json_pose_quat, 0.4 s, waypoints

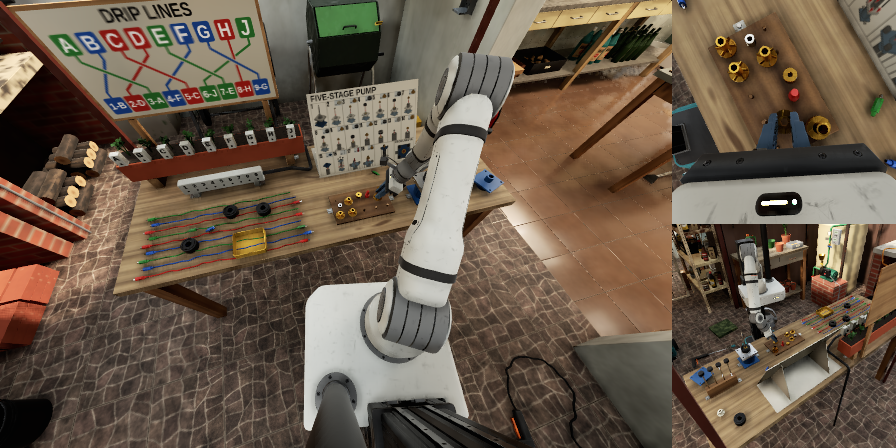R 569 -61 64, 9 45 -89, 98 -20 0, 17. Base. Camera -8 146 788, 52 -3 -85, -5 -100 0
{"arm": {"position": [0.569, -0.061, 0.064], "rotation": [0.148, -0.753, -0.615, -0.181], "gripper": 0.017}, "base": [0.000, 0.000, 0.000]}

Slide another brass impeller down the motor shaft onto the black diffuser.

{"arm": {"position": [0.563, -0.123, 0.199], "rotation": [0.128, -0.808, -0.541, -0.195], "gripper": 0.015}}
